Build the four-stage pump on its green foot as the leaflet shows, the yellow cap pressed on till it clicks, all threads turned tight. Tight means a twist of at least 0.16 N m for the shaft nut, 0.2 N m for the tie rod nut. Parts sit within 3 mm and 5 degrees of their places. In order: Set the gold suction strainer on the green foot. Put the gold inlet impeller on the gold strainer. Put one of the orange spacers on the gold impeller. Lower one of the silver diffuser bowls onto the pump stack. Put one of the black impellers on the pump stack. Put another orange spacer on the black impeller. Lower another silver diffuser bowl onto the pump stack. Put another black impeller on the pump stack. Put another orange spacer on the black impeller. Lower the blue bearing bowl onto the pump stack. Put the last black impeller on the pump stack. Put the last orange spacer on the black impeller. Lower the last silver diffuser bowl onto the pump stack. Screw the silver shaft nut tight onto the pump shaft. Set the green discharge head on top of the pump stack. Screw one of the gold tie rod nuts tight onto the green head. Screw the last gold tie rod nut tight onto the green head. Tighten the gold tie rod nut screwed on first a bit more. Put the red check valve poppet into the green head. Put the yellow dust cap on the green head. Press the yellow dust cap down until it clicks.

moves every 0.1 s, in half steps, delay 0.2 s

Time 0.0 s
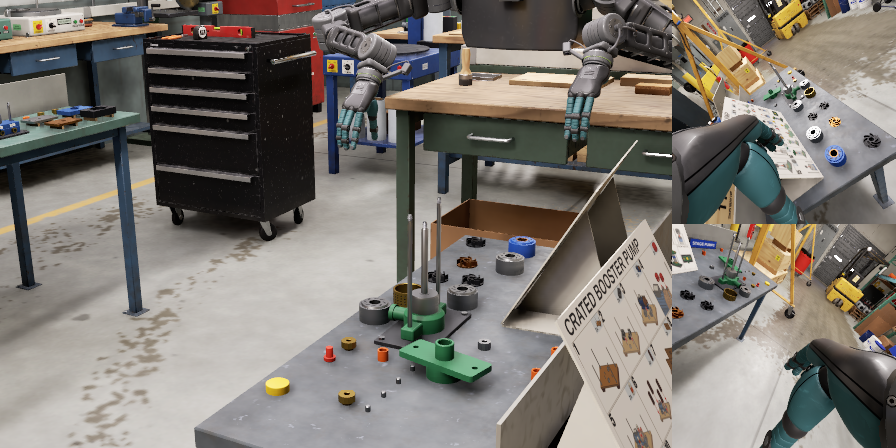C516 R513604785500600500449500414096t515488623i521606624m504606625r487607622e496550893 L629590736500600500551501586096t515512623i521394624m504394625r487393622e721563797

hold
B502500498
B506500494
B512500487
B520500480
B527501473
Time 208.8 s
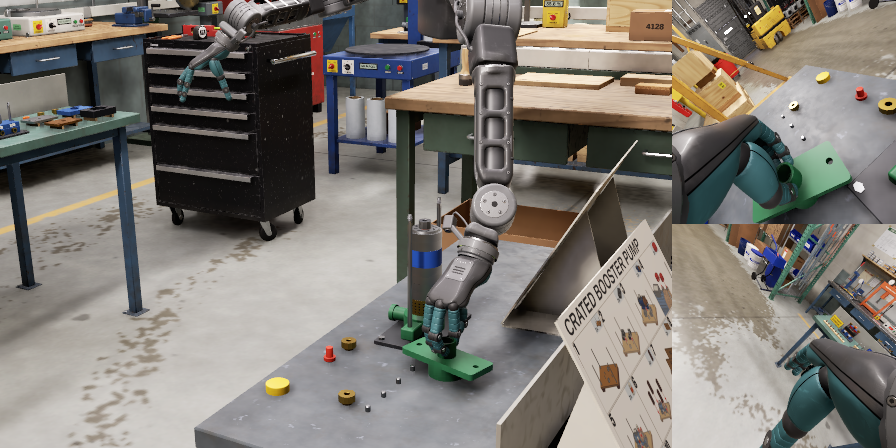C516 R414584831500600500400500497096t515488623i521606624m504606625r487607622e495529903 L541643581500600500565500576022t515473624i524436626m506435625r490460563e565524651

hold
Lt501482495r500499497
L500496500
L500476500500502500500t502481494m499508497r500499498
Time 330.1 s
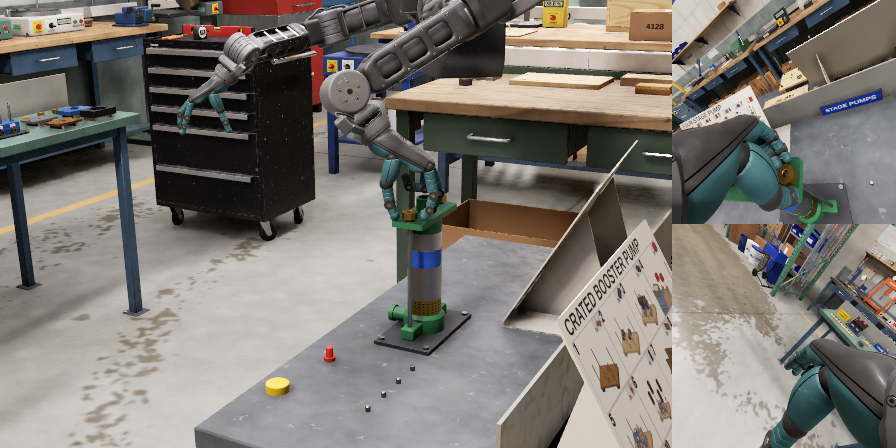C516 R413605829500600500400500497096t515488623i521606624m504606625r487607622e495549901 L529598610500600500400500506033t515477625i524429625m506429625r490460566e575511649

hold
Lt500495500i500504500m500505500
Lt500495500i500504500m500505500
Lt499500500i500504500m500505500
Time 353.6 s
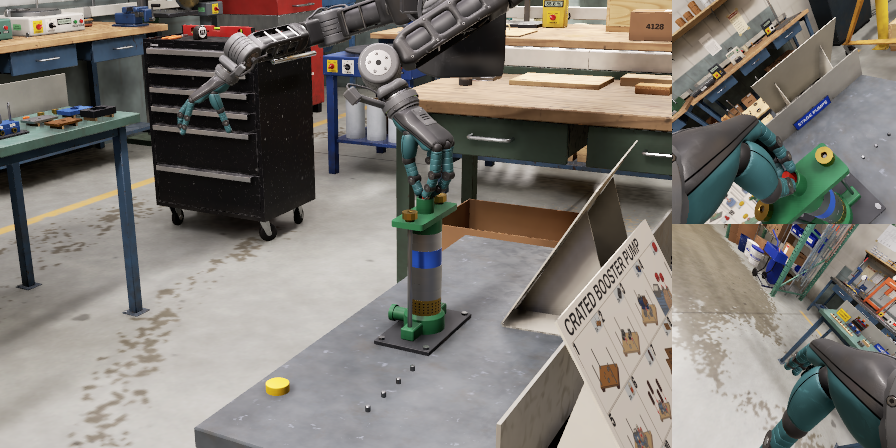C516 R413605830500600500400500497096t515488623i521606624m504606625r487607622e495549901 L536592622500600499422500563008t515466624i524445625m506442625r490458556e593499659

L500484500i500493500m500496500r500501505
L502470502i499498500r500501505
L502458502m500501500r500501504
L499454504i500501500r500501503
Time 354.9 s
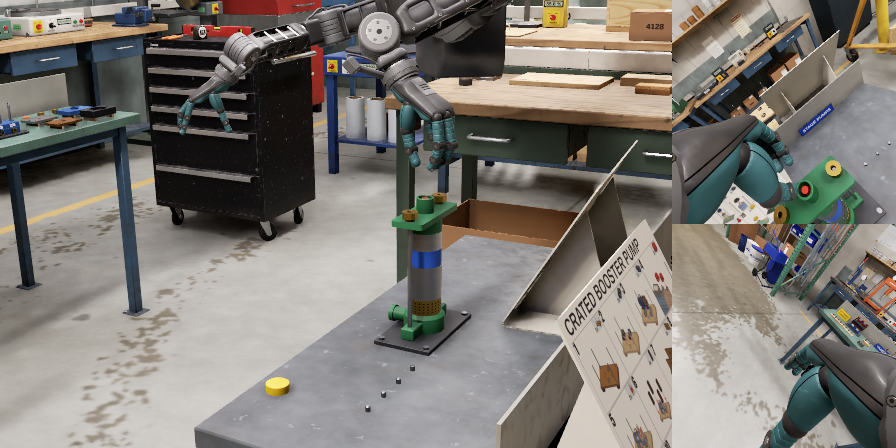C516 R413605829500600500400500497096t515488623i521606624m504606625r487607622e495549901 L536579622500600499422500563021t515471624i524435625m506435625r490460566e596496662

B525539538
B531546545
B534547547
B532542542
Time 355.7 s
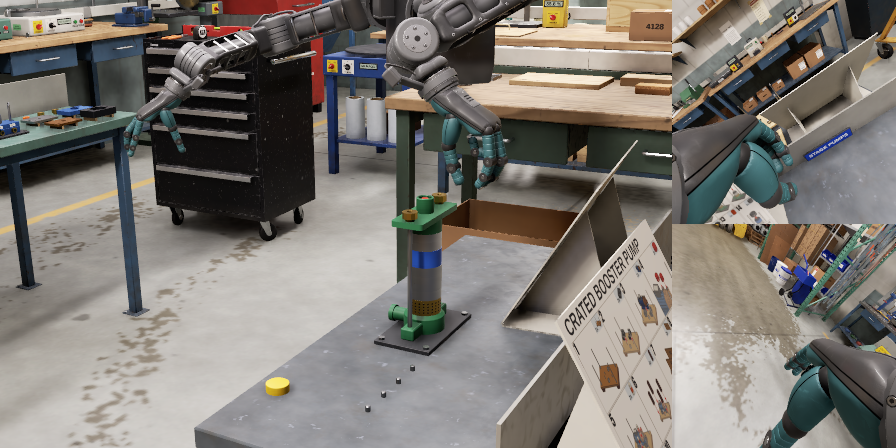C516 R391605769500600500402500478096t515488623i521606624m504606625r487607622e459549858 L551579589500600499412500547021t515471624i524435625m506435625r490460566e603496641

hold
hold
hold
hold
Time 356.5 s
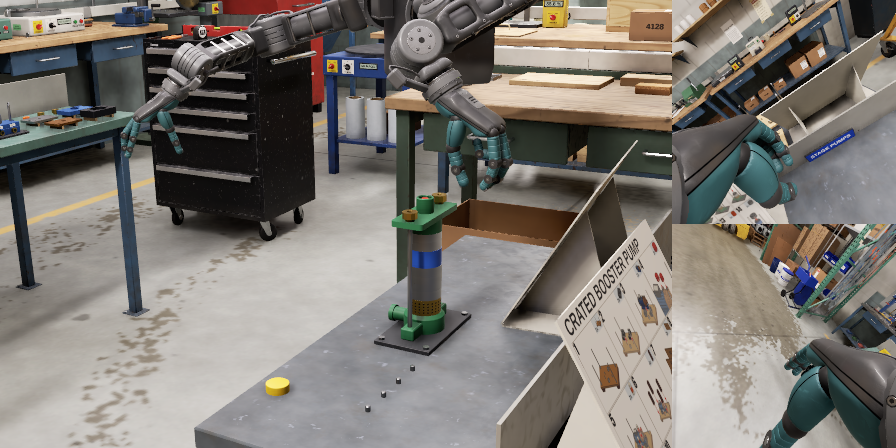C516 R391605769500600500402500478096t515488623i521606624m504606625r487607622e457549855 L552579589500600499411500546021t515471624i524435625m506435625r490460566e604496640

L465526490t500521500i500479500m500479500
L438542484500502500500
L418552480500506500500
L406560480500510500500
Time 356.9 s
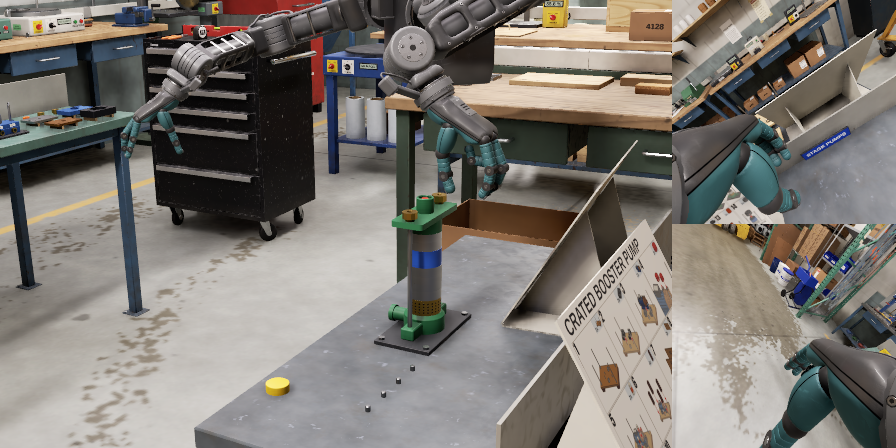C516 R391605769500600500402500478096t515488623i521606624m504606625r487607622e457549855 L547583588500600499411500546050t515485624i524420625m506420625r490460566e601498637

L402562479500514502500
L405564477500516502500
L405566477500518500500
L407568478500520500500
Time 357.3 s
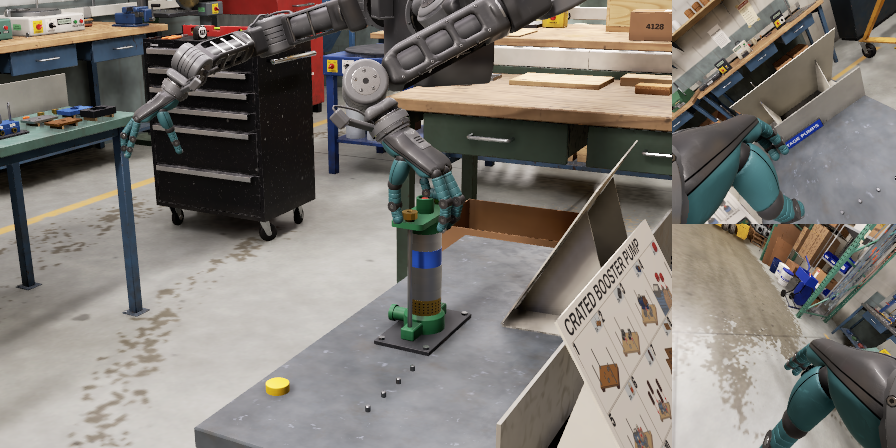C516 R391605769500600500402500478096t515488623i521606624m504606625r487607622e457549855 L528595584500600500415500553063t515492624i524415625m506414625r490460566e587508625

L407570476498522500500
L411572475498522502500
L413574475500520502500
L416576473500520502500
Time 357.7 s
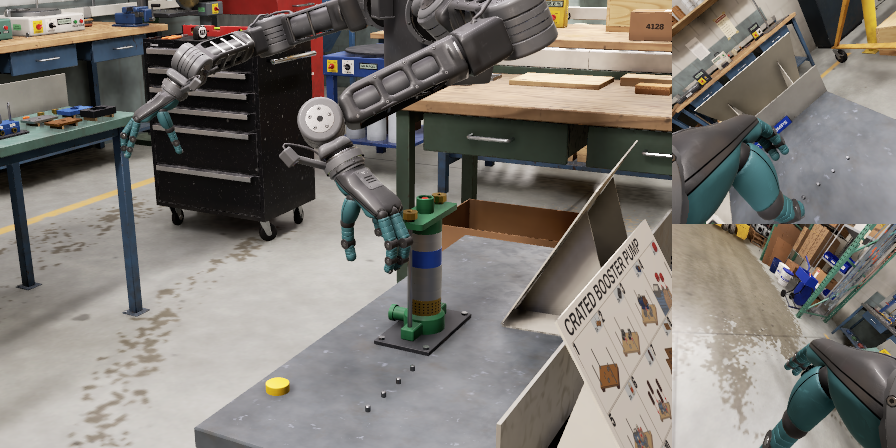C516 R391605769500600500402500478096t515488623i521606624m504606625r487607622e457549855 L509609580500600500424500564063t515492624i524415625m506414625r490460566e572523618

L416578473498518500500
L418580472498516500500e420572509
L420584472498512500500e413564516
L426584472498508502500e409566523
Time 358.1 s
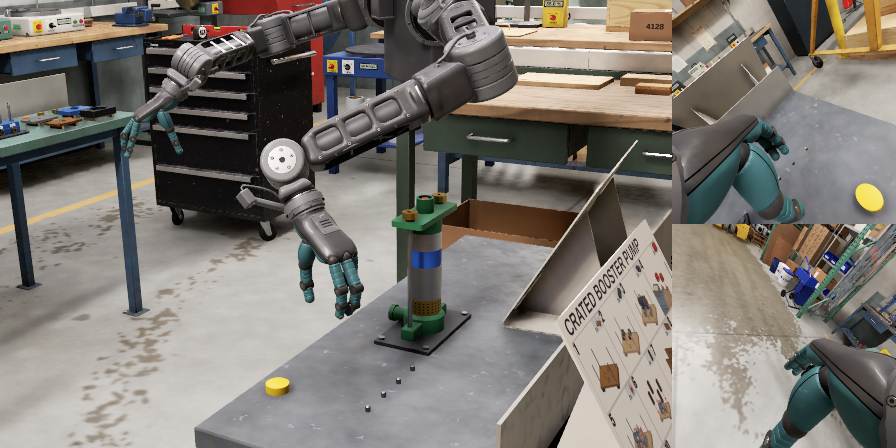C516 R391605769500600500402500478096t515488623i521606624m504606625r487607622e457549855 L492624575500600500433500574063t515492624i524415625m506414625r490460566e557539617

L432584475
L451572481
L466554486
L486528489
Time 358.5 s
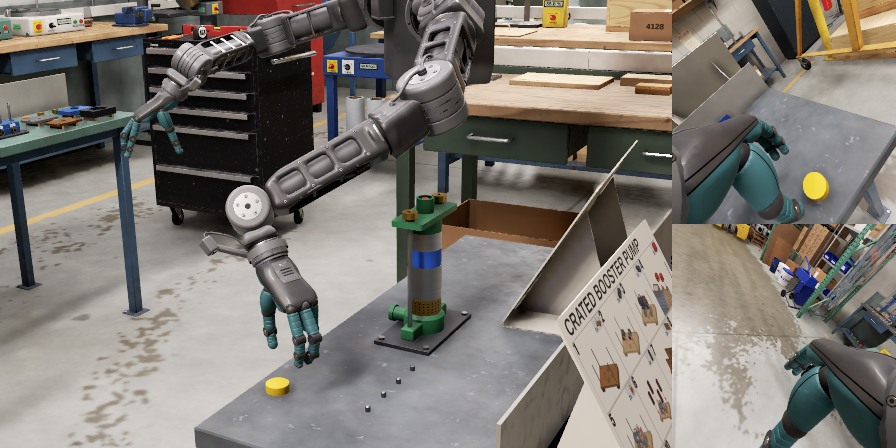C516 R391605768500600500402500478096t515488623i521606624m504606625r487607622e457549855 L479640571500600500436500577063t515492624i524415625m506414625r490460566e539553622

hold
hold
L500498500
hold
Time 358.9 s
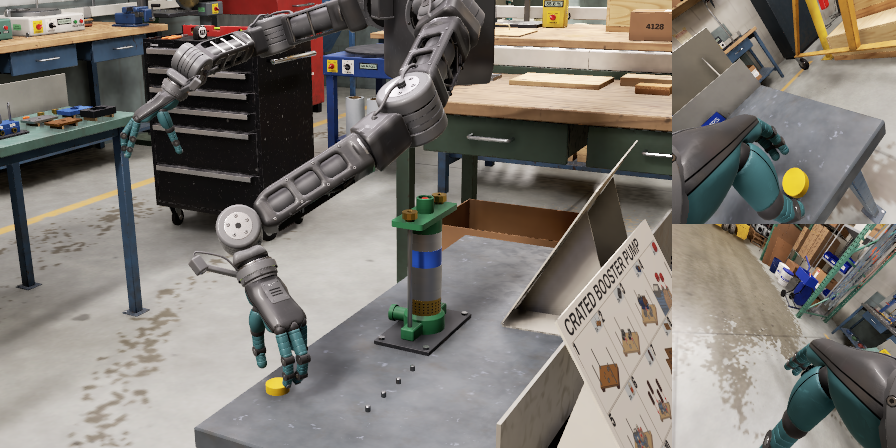C516 R391605769500600500402500478096t515488623i521606624m504606625r487607622e457549855 L474647569500600500436500577063t515492624i524415625m506414625r490460566e531559627

hold
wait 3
L500518502t500487500i500513500m500512500
L500534502t500486500
L502532502t500488500i499512500m500512500
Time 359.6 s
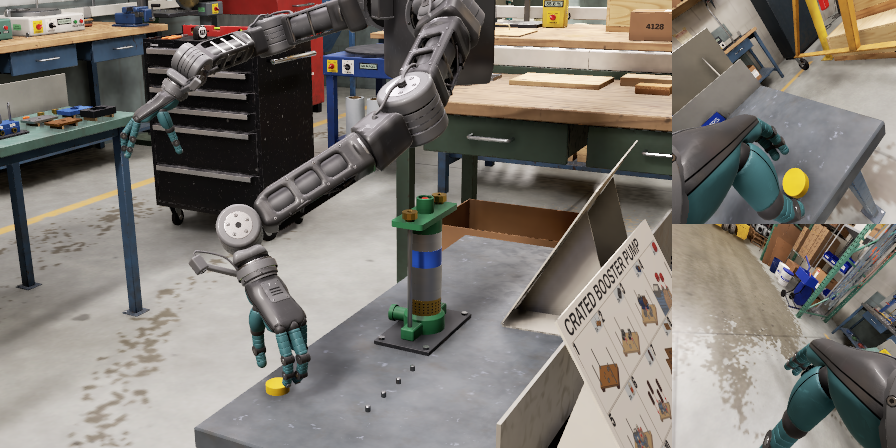C516 R391605769500600500402500478096t515488623i521606624m504606625r487607622e457549855 L474647569500600499436500577062t515492624i524415625m506414625r490460566e531559627

L500516500t500490500i499511500m500512500
L500506498t500492500i500504500m500505500
L500502500t500503500i500499500m500505500
Lt501496499i500502500m500502499r500500499
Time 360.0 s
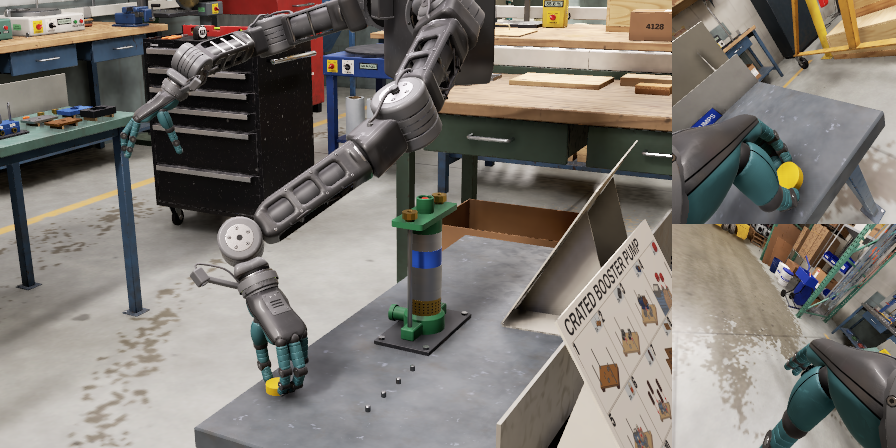C516 R391605769500600500402500478096t515488623i521606624m504606625r487607622e457549855 L474652569500600499436500577033t515478624i524430625m506429625r490460566e529561629

Lt502489497i499506499m500505498r500500497
Lt501487497
Lt501490498i499504499m500503499r500500497
L500498500t500490498i499505499m500504499r500500497
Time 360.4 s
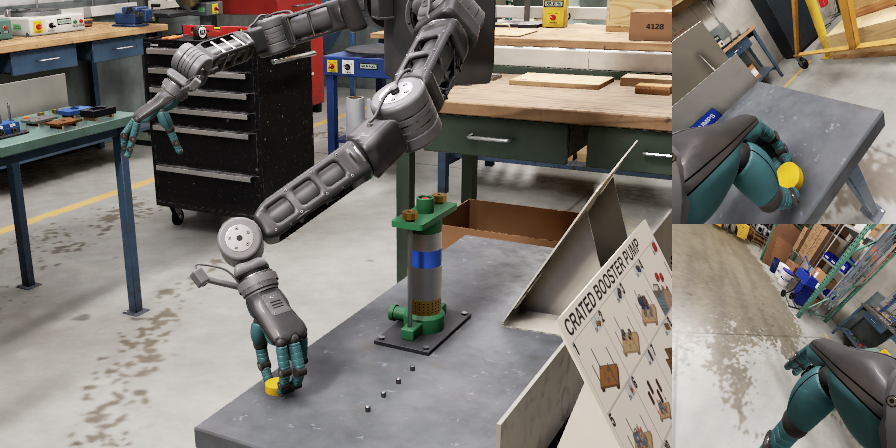C516 R391605769500600500402500478096t515488623i521606624m504606625r487607622e457549855 L474652569500600499436500577031t515477624i524431625m506431625r490460564e528561629

L500480500t500489498
L502460498500498500500r500500497
L515448499500494500500t501487497i500508498m500507498
L528444502500490500500r500499497
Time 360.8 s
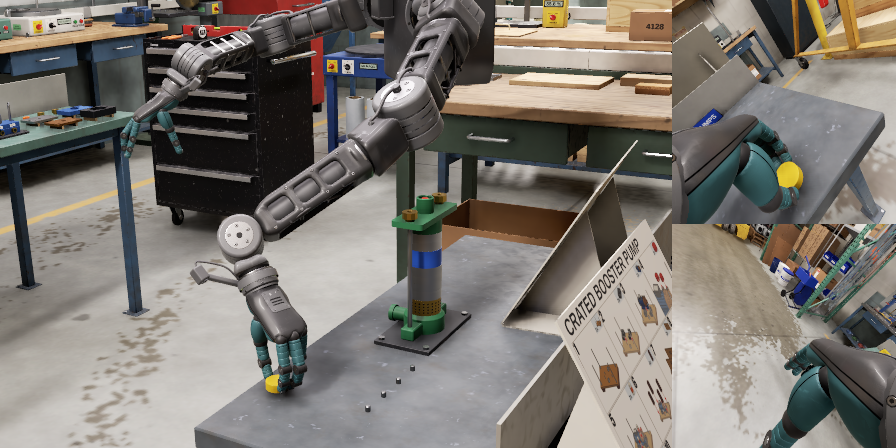C516 R391605769500600500402500478096t515488623i521606624m504606625r487607622e457549855 L474650569500600499436500577031t515477624i523431625m506431625r490460561e529561628

L554440506500484500500
L574436510502478500500t501486497m500507498r500499498
L589434513502472500500t501484496i498509498m500508497r500499498
L595436516502468500500t501483496
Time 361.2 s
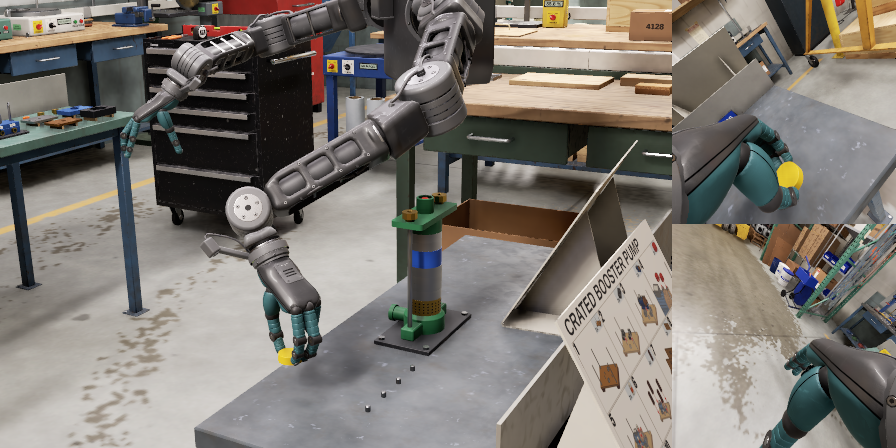C516 R391605769500600500402500478096t515488623i521606624m504606625r487607622e457549855 L482638570499600499430500571030t515477624i524432625m506431625r490459558e538554623

L598440521500466500500r500499499
L599440524500462498500t502483496
L598442528502460498500
L596442531502460500500
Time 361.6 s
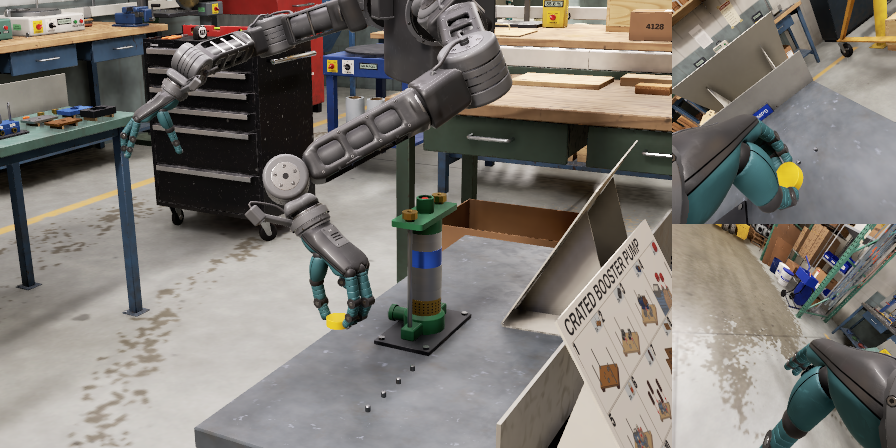C516 R391605769500600500402500478096t515488623i521606624m504606625r487607622e457549855 L501625573499600498416500554030t514477624i524432625m506432625r490457556e555542618

L592444536502460500500
L591444542502458498500
L586442547502458498500
L582440555500460498500
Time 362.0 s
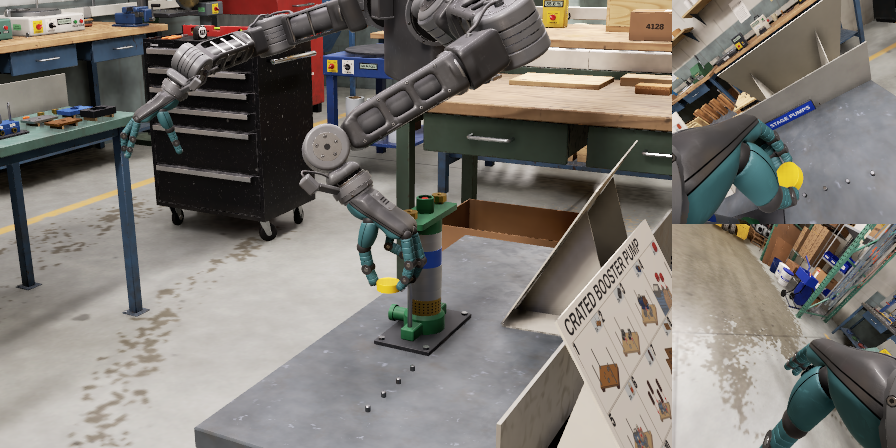C516 R391605769500600500402500478096t515488623i521606624m504606625r487607622e457549855 L520614579499600499404500528030t515477624i524432625m506432625r490457556e569527618

L574440563500460500500
L564438571502460500500e562438536
L549440578502464500500e557450537
L533444585502466500500
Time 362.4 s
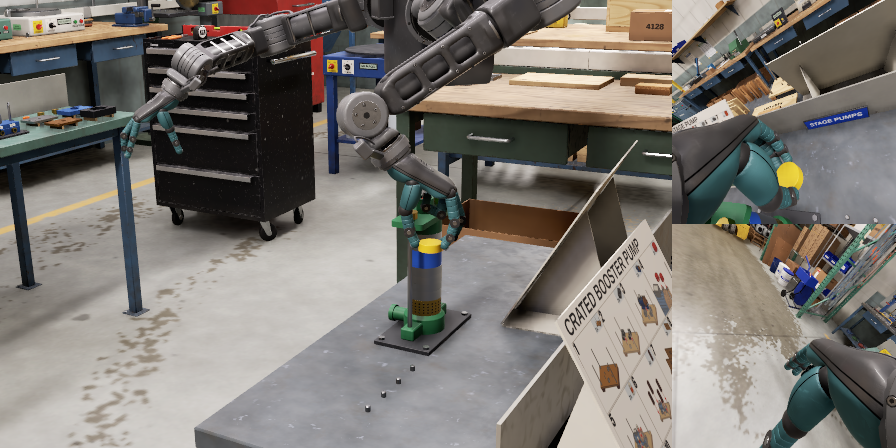C516 R391605769500600500402500478096t515488623i521606624m504606625r487607622e457549855 L537601591500600498400500501030t515477624i524432625m506432625r490457556e581512622

L511450588502470498500
L493456589502474498500
L476470583502480500500
L468482573502482500500
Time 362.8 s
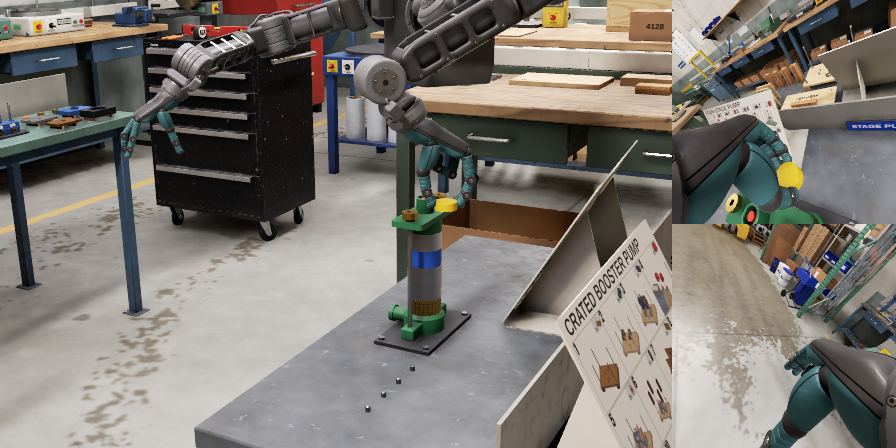C516 R391605769500600500402500478096t515488623i521606624m504606625r487607622e457549855 L543590608500600499402500479030t515477624i524432625m506432625r490457556e591503629

L468500554502488500500
L474512533
L486512515
L495504505
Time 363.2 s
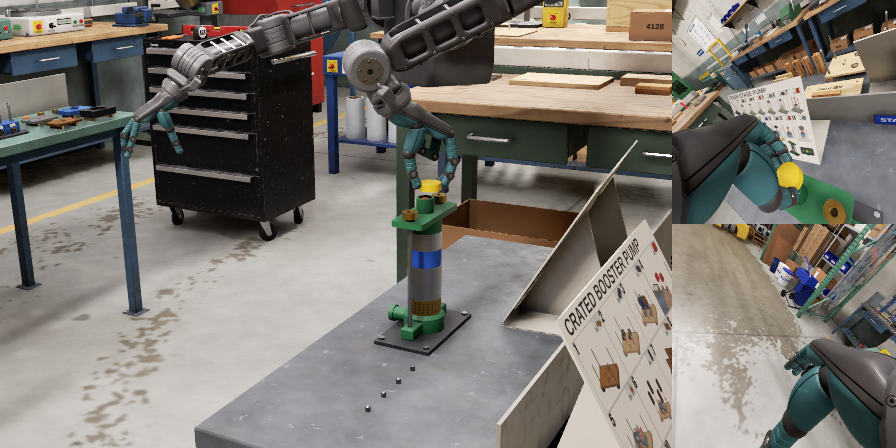C516 R391605769500600500402500478096t515488623i521606624m504606625r487607622e457549855 L537588621500600499405500469030t515477624i524432625m506432625r490457556e591503629

hold
hold
L500512500502498500500t502479495i499511497m499510497
L500524500t503469489i498516495m499515494
L500528500t504466488i498517495m499516494
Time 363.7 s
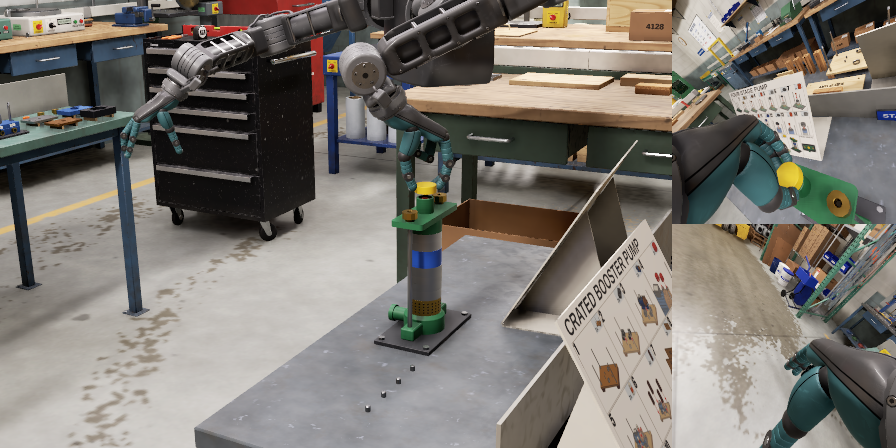C516 R391605769500600500402500478096t515488623i521606624m504606625r487607622e457549855 L536589623500600499405500469030t515477624i524432625m506432625r490457556e590504628

L500524500t504465487i498518494m500517493
L500520500t504466487e497516493
L500518500m500517494e497512495
L500520500
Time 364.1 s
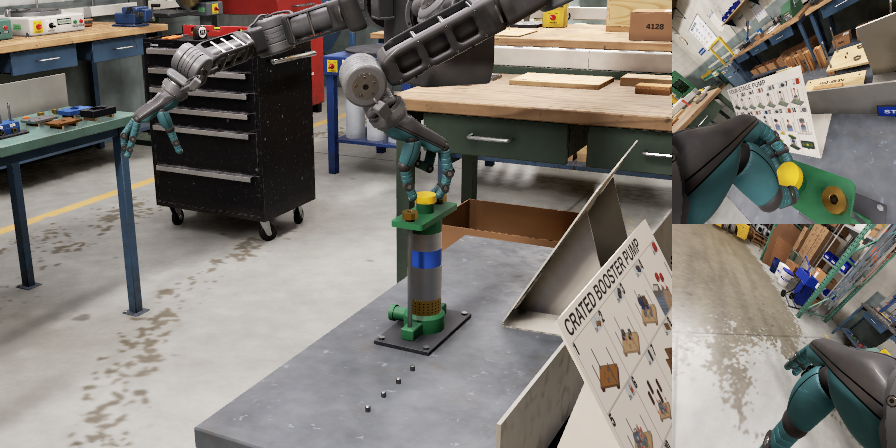C516 R391605769500600500402500478096t515488623i521606624m504606625r487607622e457549855 L536593623500600500405500468029t515476624i524432625m506432625r490457556e588505627

hold
L500508502
L500498502
L500498502
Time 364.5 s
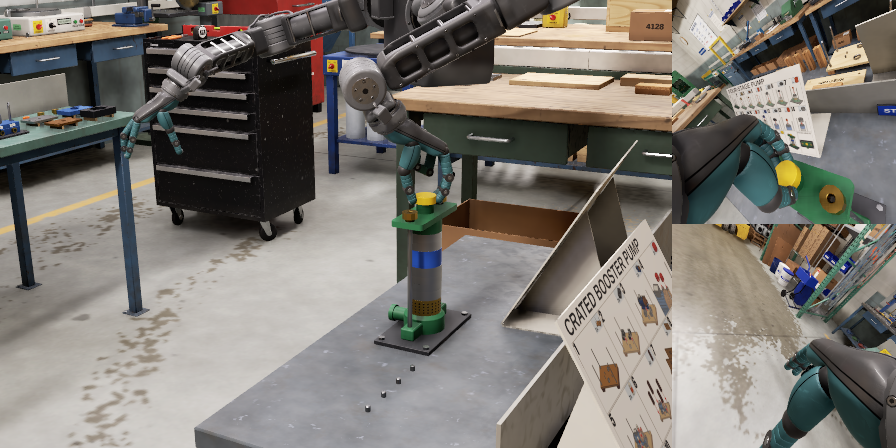C516 R391605768500600500402500478096t515488623i521606624m504606625r487607622e457549855 L536594622500600500405500468028t514475624i525433625m506432625r490457556e588506626

hold
hold
hold
L500498500
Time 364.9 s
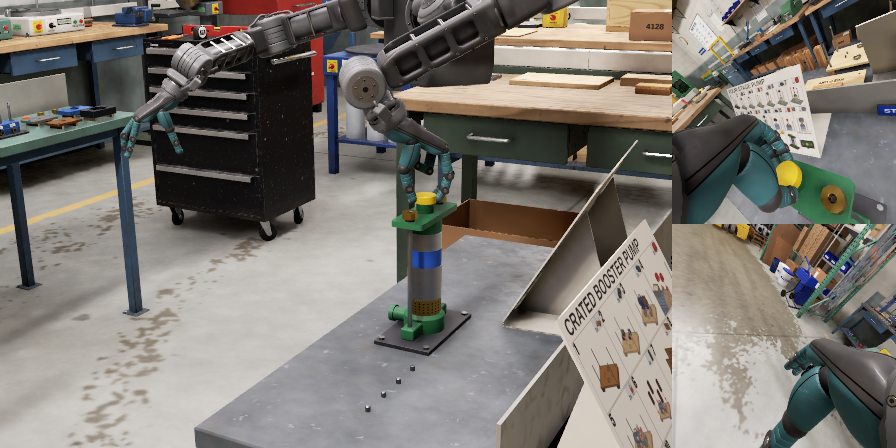C516 R391605769500600500402500478096t515488623i521606624m504606625r487607622e457549855 L536594623500600500405500468028t514475624i525433625m506432625r490457556e589506627

Lt503473492i497513497m500514495
L500496500t502479494i497510498m500511496
Lt501483496i497509498m500509497
Lt501485496i498508498m500508497
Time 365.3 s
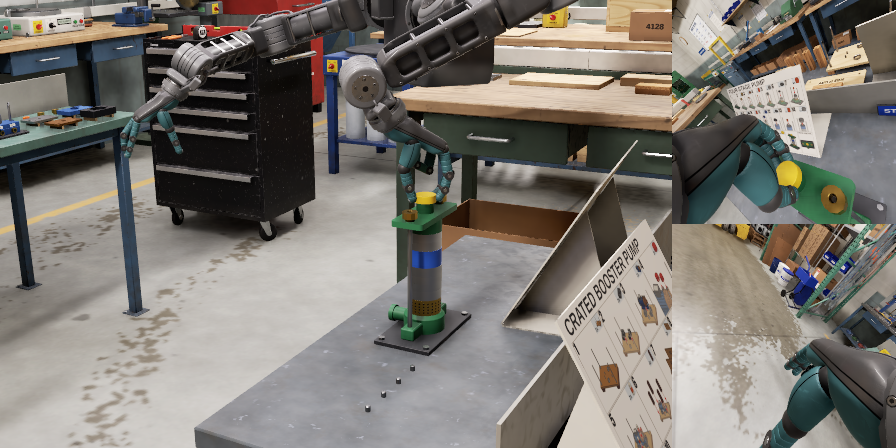C516 R391605769500600500402500478096t515488623i521606624m504606625r487607622e457549855 L536594623500600500405500468028t515476624i525433625m506432625r490457556e589506627

Lt501487497i499507498m500507497
Lt501489498i499506499m500506498
Lt500490498i499505499m500505498
L500498500t500491498m500505499
